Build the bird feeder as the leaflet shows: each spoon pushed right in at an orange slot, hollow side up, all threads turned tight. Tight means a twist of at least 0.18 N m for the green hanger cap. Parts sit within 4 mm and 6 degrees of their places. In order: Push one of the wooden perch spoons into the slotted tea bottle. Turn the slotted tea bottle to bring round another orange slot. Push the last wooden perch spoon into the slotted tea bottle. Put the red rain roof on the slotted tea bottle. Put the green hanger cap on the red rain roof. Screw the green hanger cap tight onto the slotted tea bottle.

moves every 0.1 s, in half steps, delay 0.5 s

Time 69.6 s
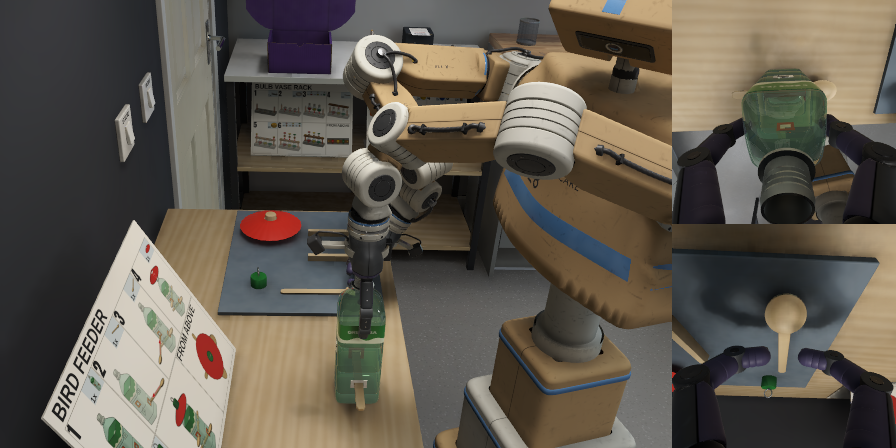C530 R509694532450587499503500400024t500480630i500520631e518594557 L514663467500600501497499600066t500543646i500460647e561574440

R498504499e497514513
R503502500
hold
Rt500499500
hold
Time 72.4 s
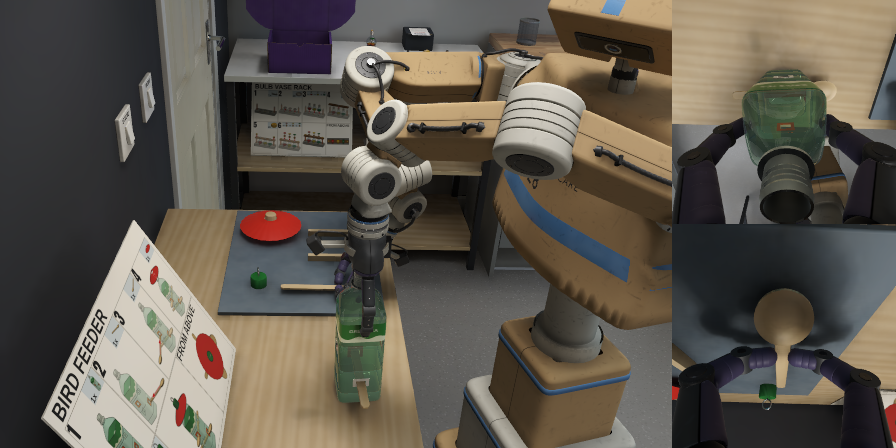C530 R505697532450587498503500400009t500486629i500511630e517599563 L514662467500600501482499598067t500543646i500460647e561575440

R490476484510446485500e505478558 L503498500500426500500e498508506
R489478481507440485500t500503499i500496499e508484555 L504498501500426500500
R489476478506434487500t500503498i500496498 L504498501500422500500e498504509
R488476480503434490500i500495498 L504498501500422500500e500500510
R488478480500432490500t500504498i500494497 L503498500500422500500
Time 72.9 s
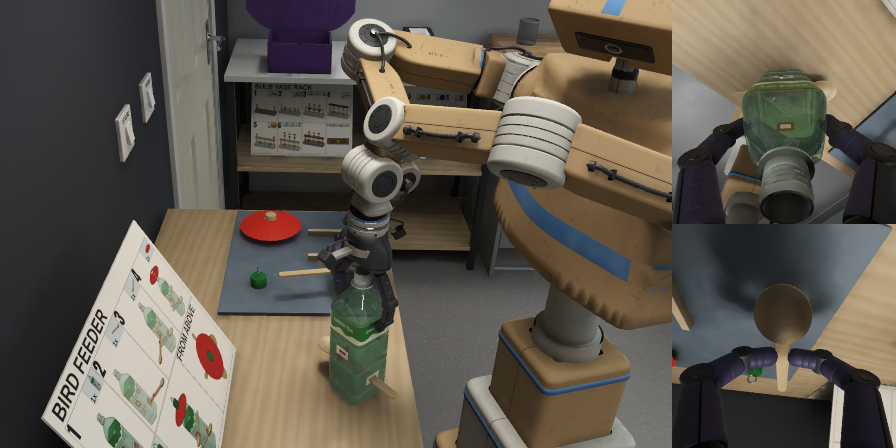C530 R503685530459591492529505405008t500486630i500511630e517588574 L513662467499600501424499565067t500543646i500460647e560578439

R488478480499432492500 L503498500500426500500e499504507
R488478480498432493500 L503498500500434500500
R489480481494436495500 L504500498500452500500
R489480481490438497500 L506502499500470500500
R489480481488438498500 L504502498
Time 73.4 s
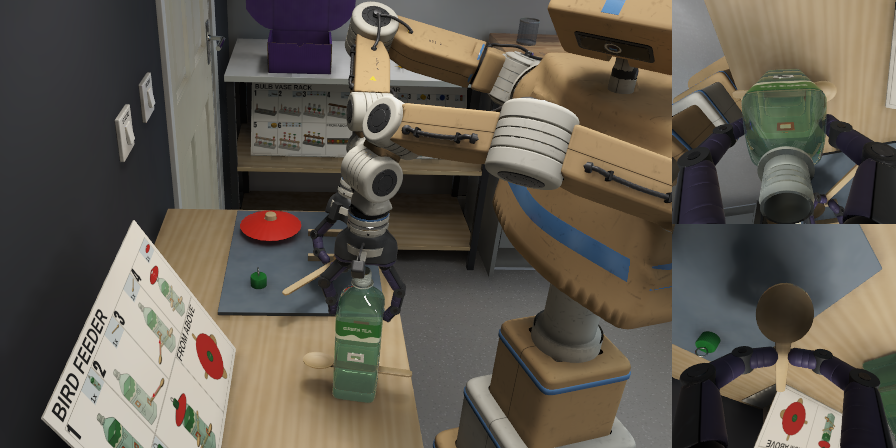C530 R500680525478595478577503436008t500486630i500511631e519584586 L513662468499600500400499500067t500543646i500460647e560579440

R488480480487436500500 L504502498500496500500
R489482478484438500500
R492484475483442502500 L506500499
R500494472485454503500
R506506467490470503500
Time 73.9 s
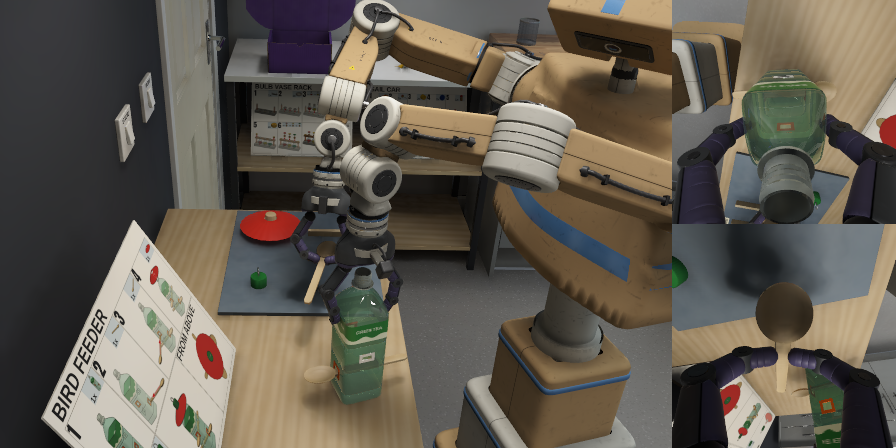C530 R497675519500594465599497490008t500486630i500511631e520584588 L513663468500600499407499463067t500543646i500460647e559580440

R510514465494486501500t500503498i500495498 L505500497
R513516467497496500500i500496498
R513510474
R510506485
hold
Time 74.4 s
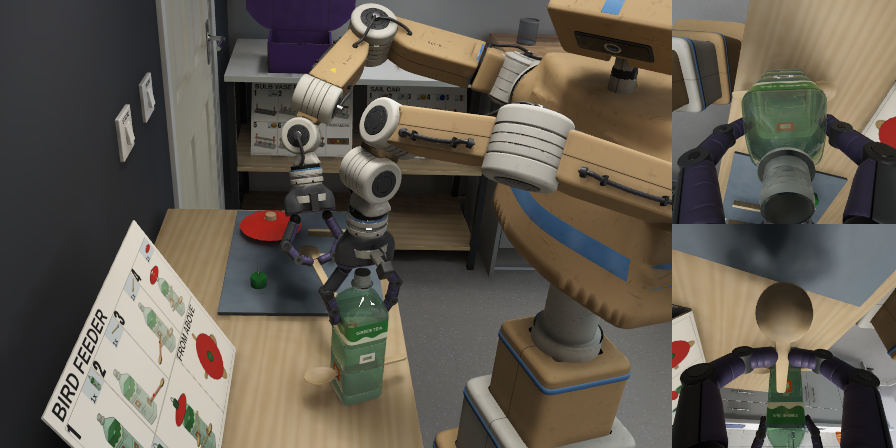C530 R495674512517589457594499535008t500486630i500511631e518586582 L513663468500600499407499462067t500543646i500460647e559580440

hold
hold
R504498498502500501500
R504498495503498502500
R506498492507498503500 L504500498
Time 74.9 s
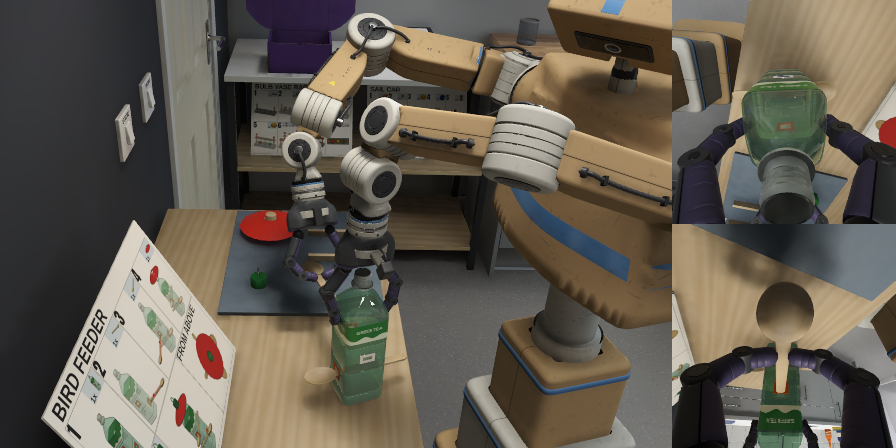C530 R497677507517588456593500537008t500486630i500511631e517589579 L513663468500600500407499462067t500543646i500460647e559580440

R506498489509500505500
R507498488509500505500
R507498488507498503500
R508498486507498503500
R512498479507500503500
R515498468
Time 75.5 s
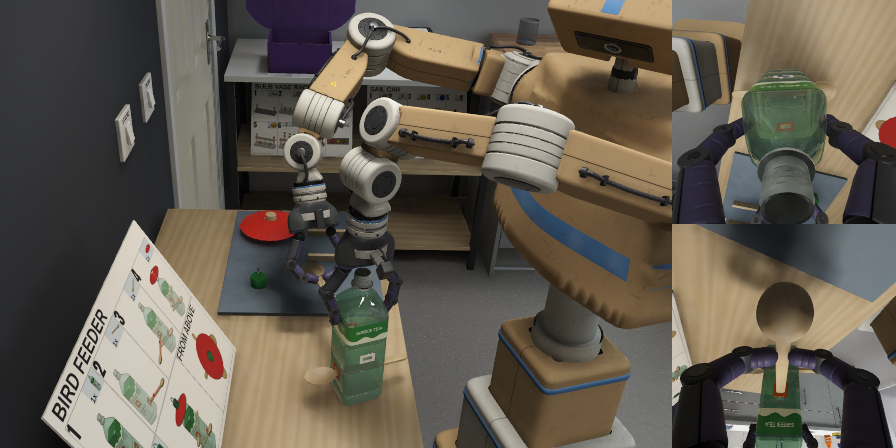C530 R498677506516590460593500537008t500486630i500511631e517588576 L513663468500600500407499462067t500543646i500460647e559580440

R518500461
R521500455
R522500453
R522502453
R521502455
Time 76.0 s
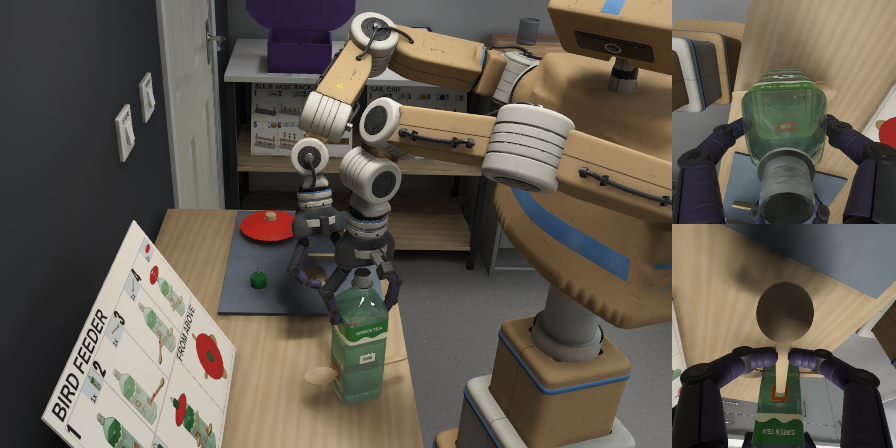C530 R500677501513593466593500538008t500486630i500511631e518586569 L513663468500600499407499462067t500543646i500460647e559580440

R517500463
R515500471
R512500482
R507500491497500500500
R505500494496500499500
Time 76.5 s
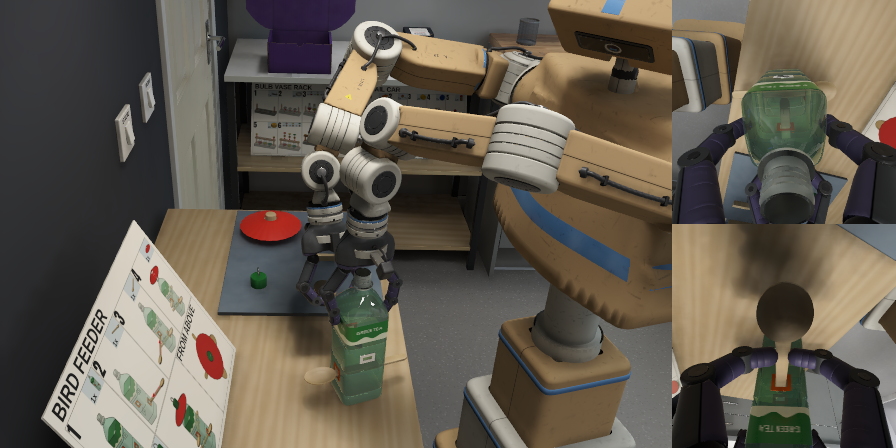C530 R504678489514593466592500538008t500486630i500511631e519588559 L513663468500600500407499462067t500543646i500460647e559580440

R504502495494500498500 L504500501
R504504495494500498500
R504504498494500498500i500495498
R504502498496500499500t500502499i500496498
R505502497496500499500t500503499i500495498
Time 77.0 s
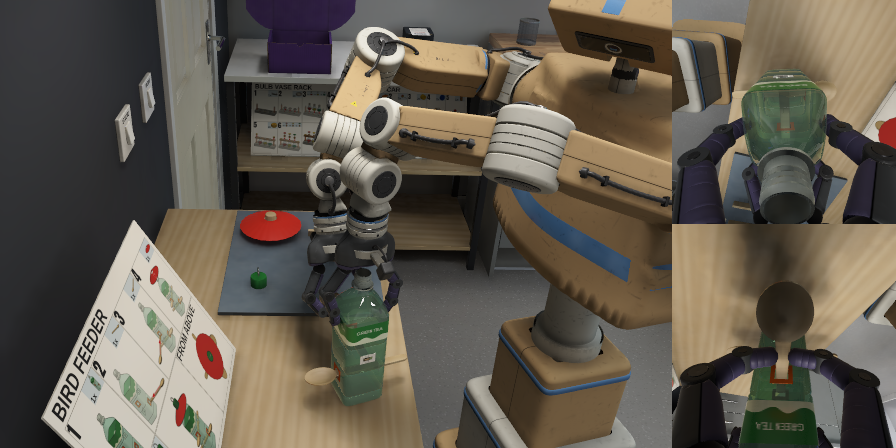C530 R506679485514593465593501538008t500486630i500511631e519590556 L513663468500600499407499462067t500543646i500460647e559580440

R506500492
R507498491500500500500i500494498
R507498491t500504498i500494497
R505498494502500501500
hold
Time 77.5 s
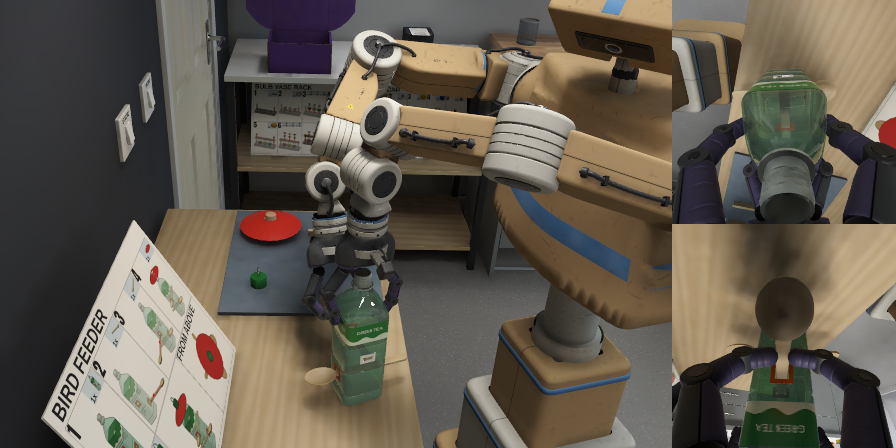C530 R507680484515591461593501538008t500486630i500511630e518592558 L513663468500600499407499462067t500543646i500460647e559580440

R503498500
Rt500503498
Ri500495498
Rt500502499i500497499
Rt500501500i500499500
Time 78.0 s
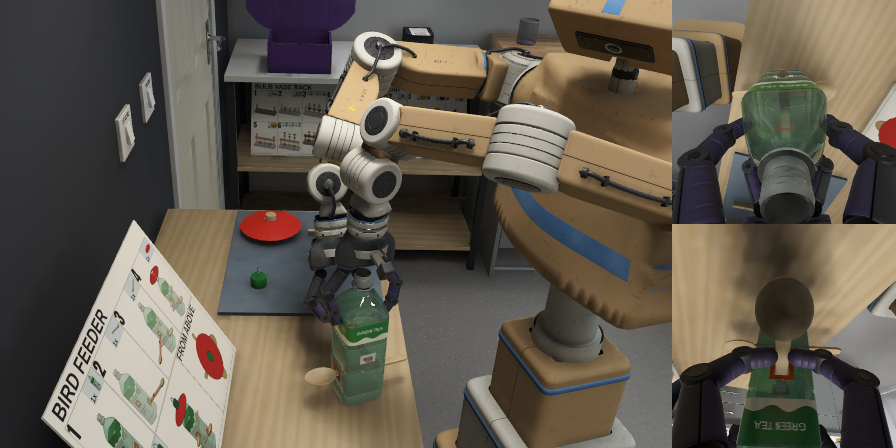C530 R507680482515591461593501538008t500486630i500511631e518592557 L513663468500600499407499462067t500543646i500460647e559580440

Rt500499500i500501500
Rt500497500i500503500
Rt500494500i500506500
Rt500494500i500509500
Ri500507500
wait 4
R502492501498500499500
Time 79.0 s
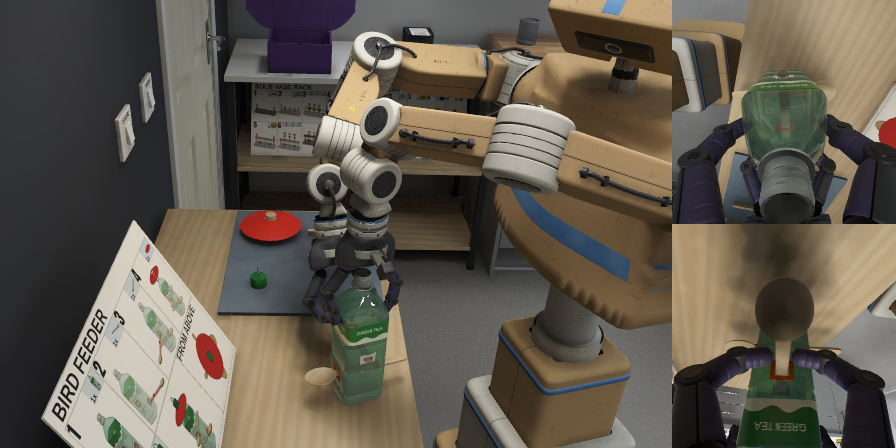C530 R507680482515591461593501538021t500480630i500517631e518592557 L513663468500600499407499462067t500543646i500460647e559580440

R499486507497500498500
R493478518491500495500
R488474531488500493500
R479478552489500494500
R475488567
R476502565
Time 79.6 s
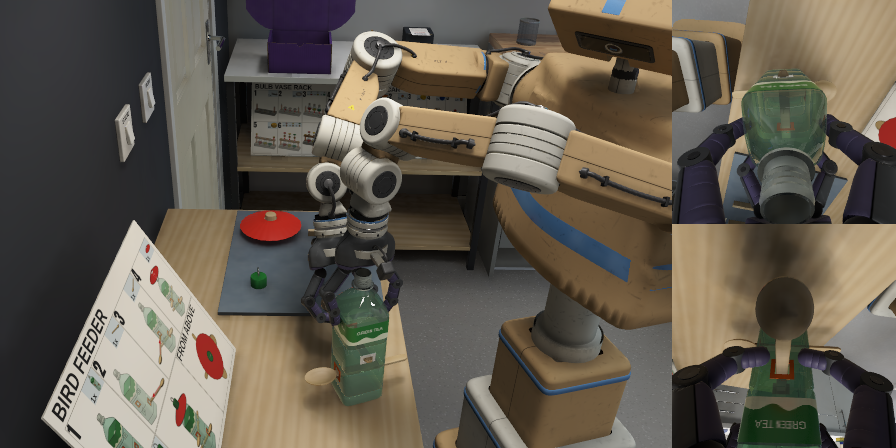C530 R507679483516590460593501538024t500479630i500520631e518591558 L513663468500600500407499462067t500543646i500460647e559580440

R481512556
R489520532
R500524510
R508518486
R513510474
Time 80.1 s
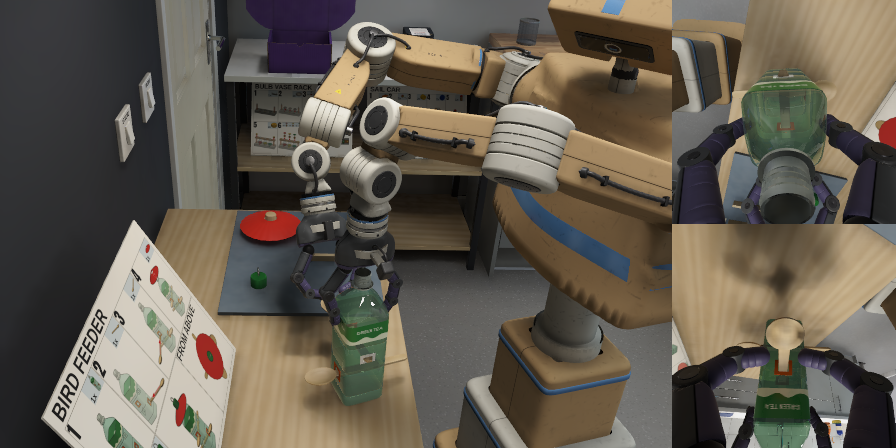C530 R501675496519587454593500538024t500479630i500520631e517591573 L513663468500600499407499462067t500543646i500460647e559580440

R516502467
R517498465
R517496465
R517496465
R515498468
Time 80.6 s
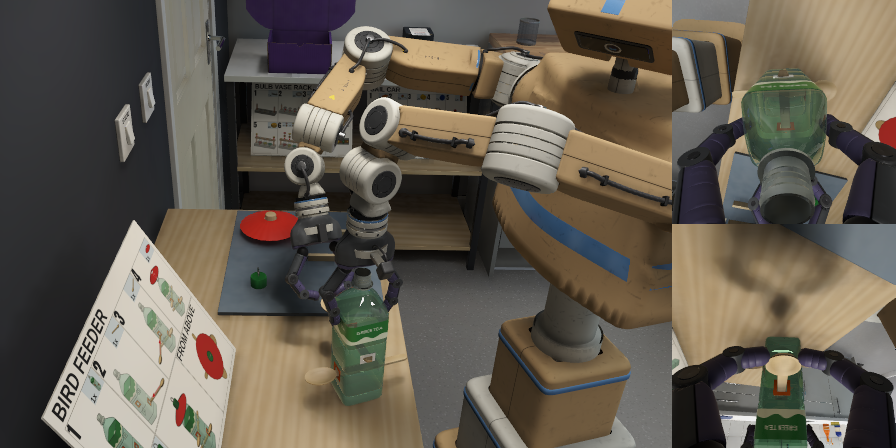C530 R501681498519587454593499538024t500479630i500520631e516594573 L513663468500600499407499462067t500543646i500460647e559580440

R514498473
R511496483
R506496492
hold
hold
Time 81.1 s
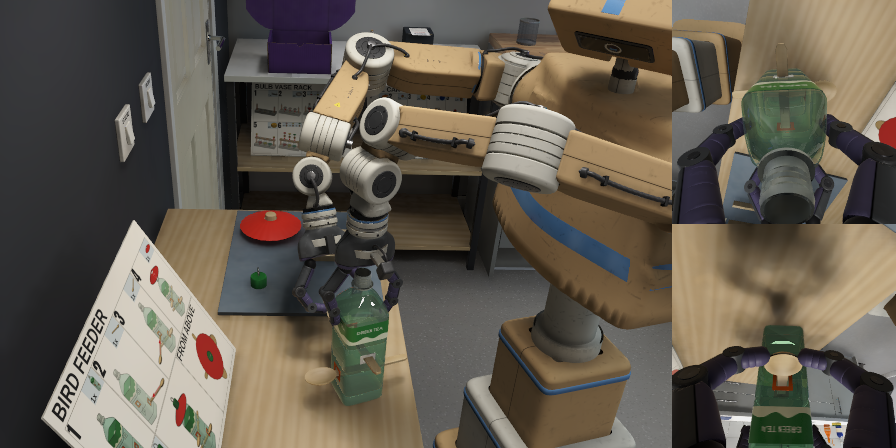C530 R504681489519587454593499538025t500479630i500520631e517595566 L513663468500600499407499462067t500543646i500460647e559580440

hold
R502496501 Lt500496500i500507499
R499492507 Lt500499500i500502500
R494486521 Lt500501500i500499500
R488478537500498503500 Lt500503500i500497500
R483472553502494507500 Lt500505500i500495500
R478472569504492514500 L504498498502500501500t500518500i500482500
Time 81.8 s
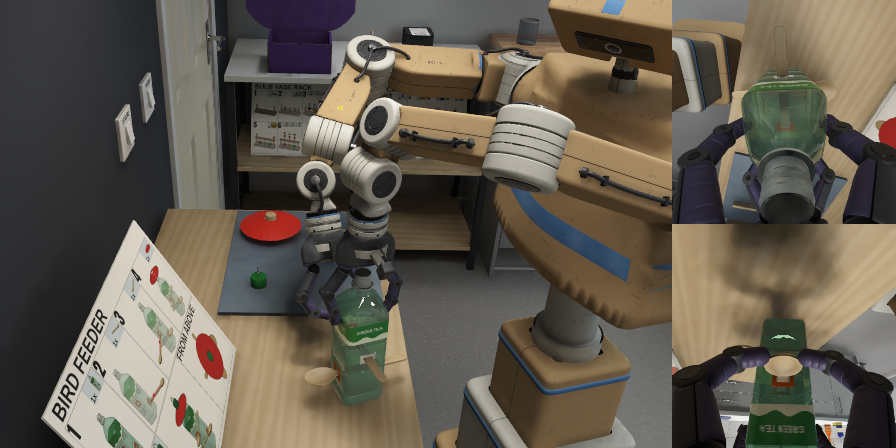C530 R505681486519587454593500538025t500479630i500520631e517595565 L513663468500600499407499462067t500543646i500460647e559580440

R473478588508484525500e510454549 L505500494506500502500t500513500i500484500
R468484605512478533500e513454554 L507500488512500504500i500489500
R465488608515474535500e513470557 L512500479519500508500
R464492609517472537500e514486560 L515500471528500512500
R465494611521472537500e515492558 L516502467536500513500
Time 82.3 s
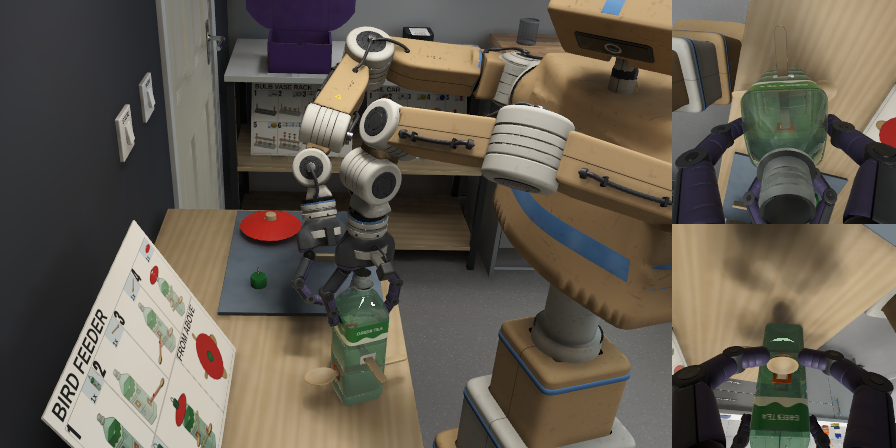C530 R502676495517588455592503540025t500479630i500520631e517590574 L513664468500600500407500463075t500548646i500456647e559580440

R465494615524470537500e517498559 L514502463540500514500
R465492615525470536500e519500559 L516504461542500515500
R465494608525472533500e519508553 L517504463542502515500e557544390
R463494614528472532500e520512552 L517502463542502515500
R462494618532470533500e523516554 L516502464542500515500
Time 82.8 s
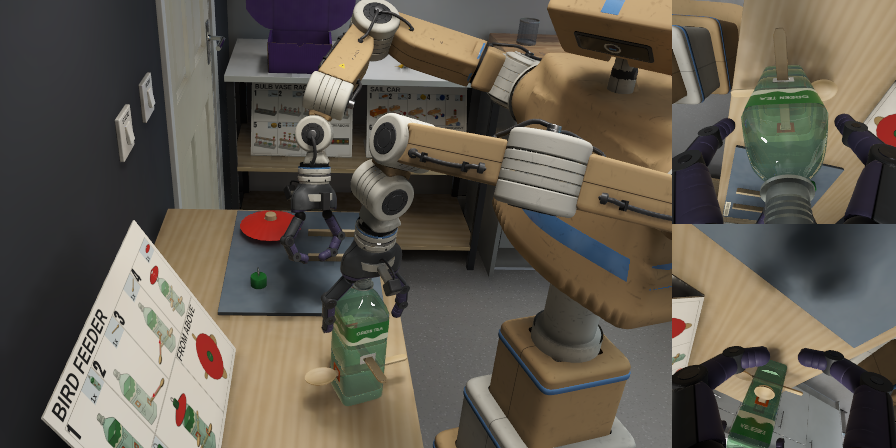C530 R491674523497594467577523560025t500479630i500520631e521582591 L515664464492598516407499463100t500559646i500442647e562583415

R463494617533470532500e523526552 L515502466542500515500
R465496611534472527500e524524547 L516502467539500516500
R463496611534474525500e527528547 L516502467540500514500
R463498611536474526500 L516502467542502515500
R469506593531480522500 L515502466542500515500
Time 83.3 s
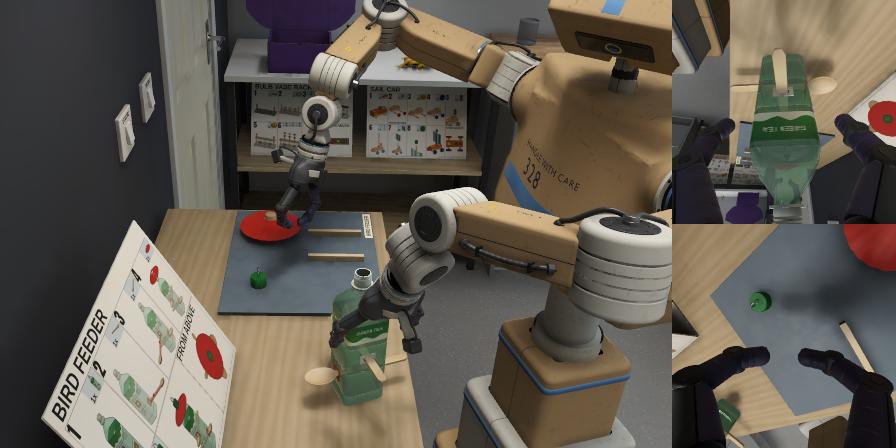C530 R480672554474595485549527583025t500479630i500520631e528584608 L518665456480584550407500463100t500559646i500442647e578595386

R478514569523486516500 L513502467540500517500
R488524544515492510500e507528513 L514502470537500514500
R494530521508496506500e499528504 L513502474531500512500
R499524507 L508500483521500509500
R502512501 L506500489513500506500
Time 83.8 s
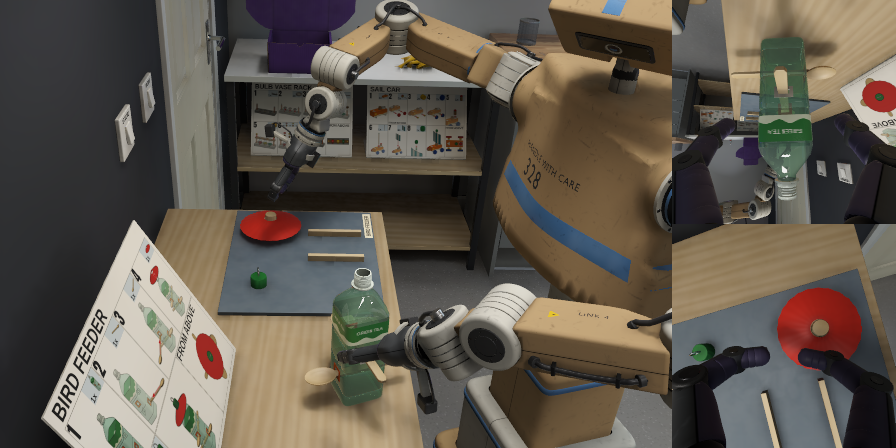C530 R470672584453588503521508597025t500479630i500520631e535591621 L521665448470558576407500463100t500559646i500442647e596609374

R504502498
hold
R503498500
hold
L503498500
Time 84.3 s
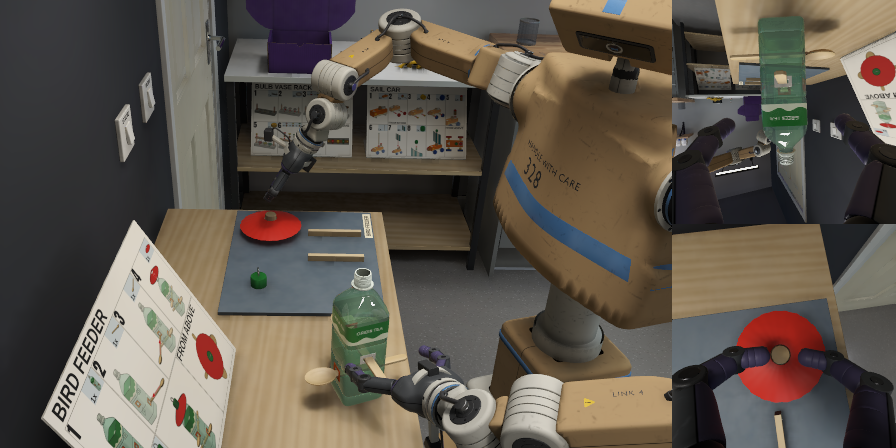C530 R467679592448585508516500599025t500479630i500520631e537596624 L523665442465533588407500463100t500559646i500442647e603617372

hold
Rt500497502i500503502
Rt500478510i500522511
Rt500448510i500553512
Rt500434499i500572498
Rt500443488i500562487
hold
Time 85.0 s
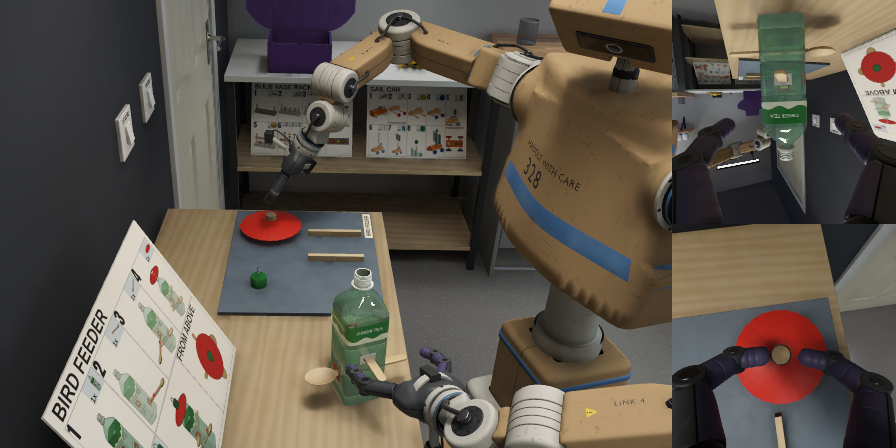C530 R467679592447585508516500599025t500479630i500521631e537596624 L524665441465531588407500463100t500559646i500442647e603617372

Rt500485490
hold
Rt500497498
R503498500t500512510i500487507
R503502500t500512510i500487508
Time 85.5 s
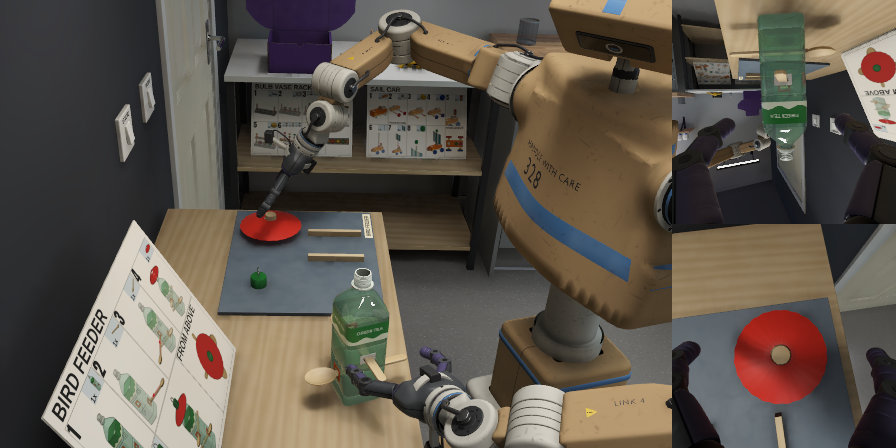C530 R467679592447585508516500599126t500404631i500598632e537596624 L524665441465531588407500463100t500559646i500442647e603617372

R503508500t500511509
R504516498t500511508i500490507
R502522497t500504503i500494504
R504526498t500505503i500494504
R504528498t500501500
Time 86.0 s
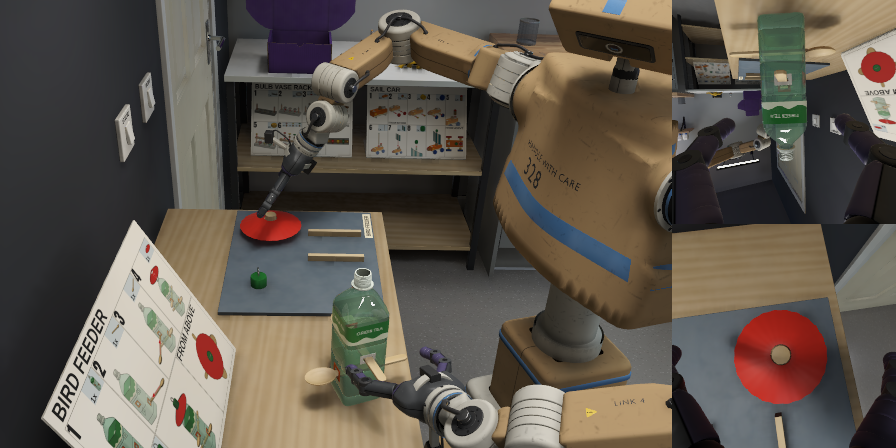C530 R467679592448585508516500599126t500408634i500593635e536596624 L524665441465531588407500463100t500559646i500442647e603617372

R506532499t500504502i500493503
R504532498t500499500i500498501
R502530497t500502501i500494503
R502526497500498500500t500499500i500501500
R504522498t500503502i500495503
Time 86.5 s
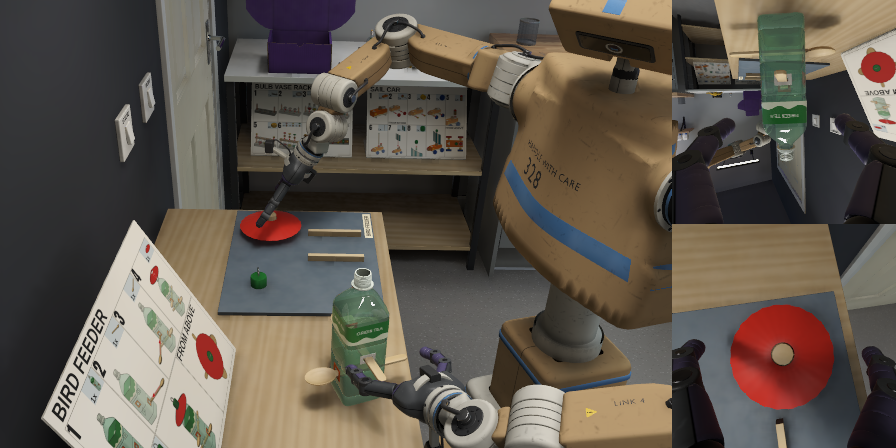C530 R467686591448585508516500599126t500417640i500584641e535599622 L524665441465531588407500463100t500559646i500442647e603617372

R504518501t500501500i500500501
R503514500t500501500i500502499e498518496
R503510500t500499500
R502506501
R502500501
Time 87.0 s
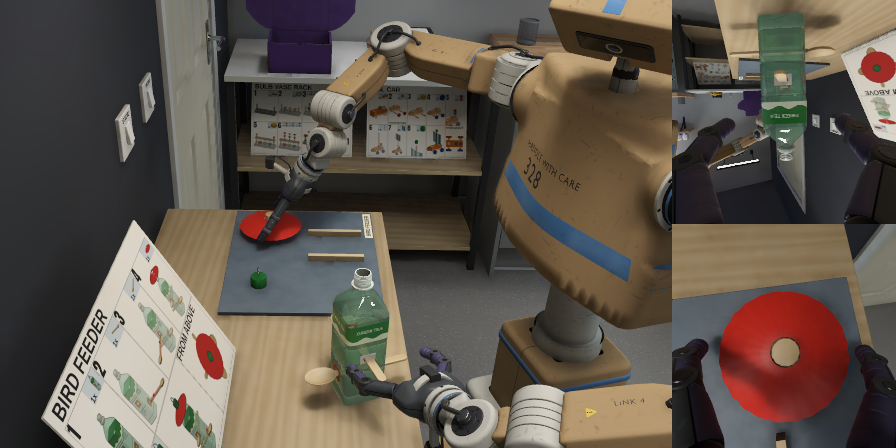C530 R467695591448585508515500599126t500418642i500579643e533603621 L524665441465531588407500463100t500559646i500442647e603617372

hold
R503498500
hold
hold
Rt500508504i500496503
